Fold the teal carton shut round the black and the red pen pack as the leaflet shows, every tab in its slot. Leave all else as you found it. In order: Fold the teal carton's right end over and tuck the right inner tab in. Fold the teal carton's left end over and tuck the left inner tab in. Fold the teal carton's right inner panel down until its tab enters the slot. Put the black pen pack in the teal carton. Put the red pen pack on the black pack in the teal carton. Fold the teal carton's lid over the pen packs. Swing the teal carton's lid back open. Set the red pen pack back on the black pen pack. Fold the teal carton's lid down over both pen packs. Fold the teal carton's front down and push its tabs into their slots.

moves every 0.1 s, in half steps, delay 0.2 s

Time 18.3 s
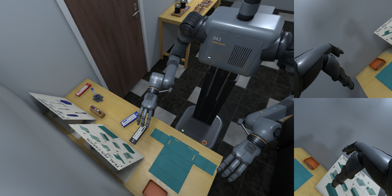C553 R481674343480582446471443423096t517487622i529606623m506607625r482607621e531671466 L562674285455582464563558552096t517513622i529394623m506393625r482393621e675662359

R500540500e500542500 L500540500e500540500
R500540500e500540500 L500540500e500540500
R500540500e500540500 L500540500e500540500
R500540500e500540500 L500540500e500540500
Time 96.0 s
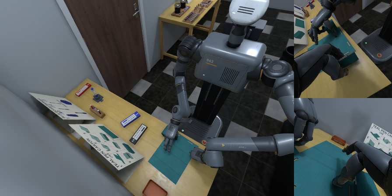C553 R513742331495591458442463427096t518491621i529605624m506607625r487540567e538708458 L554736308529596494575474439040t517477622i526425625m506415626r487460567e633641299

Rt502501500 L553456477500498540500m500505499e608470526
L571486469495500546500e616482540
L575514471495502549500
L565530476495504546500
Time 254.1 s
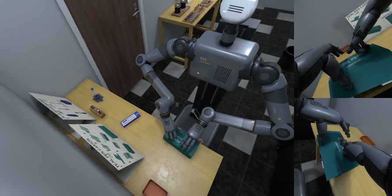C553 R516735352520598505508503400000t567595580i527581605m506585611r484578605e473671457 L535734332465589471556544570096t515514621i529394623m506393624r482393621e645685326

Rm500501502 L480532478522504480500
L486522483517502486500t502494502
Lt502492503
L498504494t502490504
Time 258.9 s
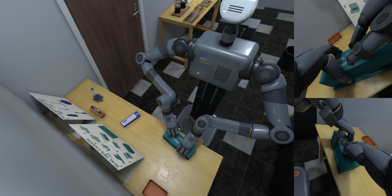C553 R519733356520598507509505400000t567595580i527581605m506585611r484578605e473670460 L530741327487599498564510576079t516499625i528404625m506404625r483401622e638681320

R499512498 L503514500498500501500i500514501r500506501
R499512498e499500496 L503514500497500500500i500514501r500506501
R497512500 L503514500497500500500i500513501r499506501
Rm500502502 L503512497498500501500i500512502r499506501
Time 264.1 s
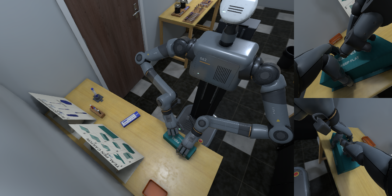C553 R519732356520598507509505400000t567595580i527581605m506588613r484580606e473669460 L530743327483598494563515576091t517508623i528400625m506399625r483399621e639683321

R496468501498502501500m500499499 Lt500505499i500496500m500494500r499494500
R493442503495504504500 L500500500t500506498i500496499e498494494
R485446510489508506500 L501500502i500498499
R474460516483512508500 L500496500
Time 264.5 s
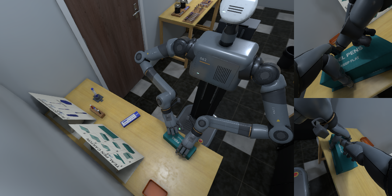C553 R519727356520598505508504400000t567595580i527581605m506585611r484579606e472667460 L530743327483598494563515576096t517511622i529396624m506395625r482394621e639683321

R469472519481514508500 L501476502t500500501
R471478521479514509500 L501452502t500499501i500496499
R472484520479514509500 L500440500
R473486517480514511500 L502438499i500497499e501476482
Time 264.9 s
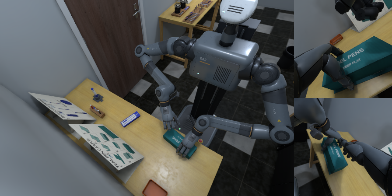C553 R513718359514599491498491400000t567595580i527581605m506585611r484579606e473661470 L531740327483598494563515576096t517514621i529398625m506394625r482393621e639681320

R473486517480514511500 L506436495498504501500
R471486518479514509500 L517436489494508502500
R471486518482514509500 L541448475491514508500
R474486519482514509500e542510546 L563460460484520513500
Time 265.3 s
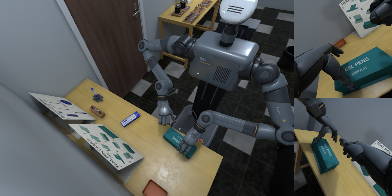C553 R507715362506597477490478403000t567595580i527581605m506585611r484579606e479660482 L531727327483598494564516575096t517513622i529394623m506394625r482393621e640676317

R475486517479514509500e552520548 L573470454481524515500
R473488517480514511500 L575472453483526517500
R468488518480514511500 L576474454483526517500e597396535
R470488517482514509500 L573474454483524517500e578398540
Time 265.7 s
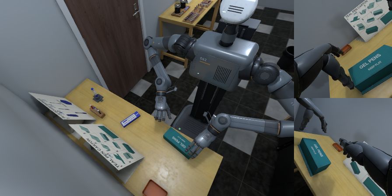C553 R500711366496593462482462409000t567595580i527581605m506585611r484579606e488662492 L543717319474596486572529563096t517513622i529394623m506393625r482393621e659662317

R482496512489510506500 L564480461484522513500
R494500505 L553486467488518510500
L547488470490516510500e532456533
R499502498500500500500 L534496478494512505500e523476525
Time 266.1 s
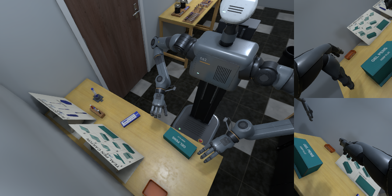C553 R494708369487587452476450416000t567595580i527581605m506585611r484579606e501668500 L559710308459589480578546542096t517513622i529394623m506393625r482393621e676641325

hold
hold
L499500498
hold
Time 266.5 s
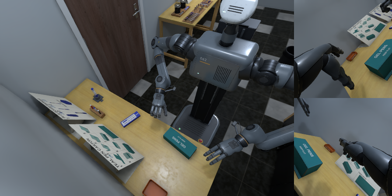C553 R494708369486587452477450416000t567595580i527581605m506585611r484579606e501669500 L565709305454586479579550535096t517513622i529394623m506393625r482393621e681635330

hold
hold
hold
hold
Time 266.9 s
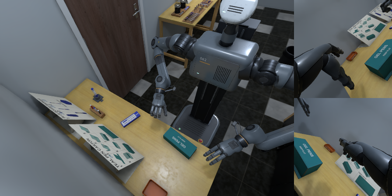C553 R494708369486587452476450416000t567595580i527581605m506585611r484579606e501669500 L565709305454587479579550535096t517513622i529394623m506393625r482393621e681635330

hold
hold
hold
hold
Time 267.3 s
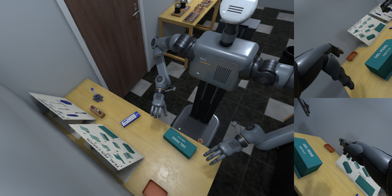C553 R494708369486587452476450416000t567595580i527581605m506585611r484579606e501669500 L565709305454587479579550535096t517513622i529394623m506393625r482393621e681635330

done
